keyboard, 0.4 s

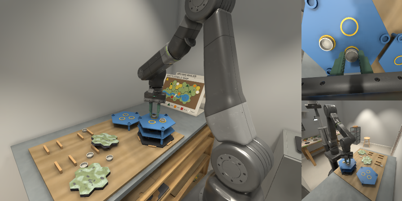R 35 319 717, 0 100 0, -98 0 20, 28. Base. Camera 458, 2 32 95, 100 -5 0

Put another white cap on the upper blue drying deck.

> f7 z12
